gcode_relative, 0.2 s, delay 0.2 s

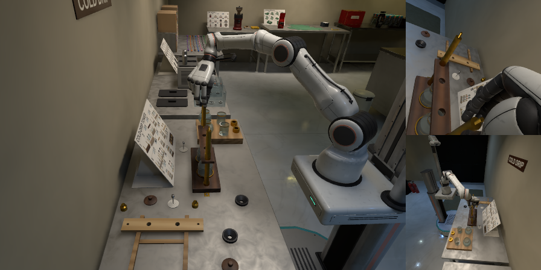R 527 -444 319, 0 0 -100, 50 87 0, 11, tips 22 50 177, 34 83 178, 9 83 178, -15 60 79, -31 59 72. Base. Camera 618 702 840, -7 -85 -53, -100 6 3

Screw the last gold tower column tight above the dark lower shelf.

G91 G1 X-0.5 Y-1.2 Z-3.5 A0.5 B-0.1 C0.0 S0.3
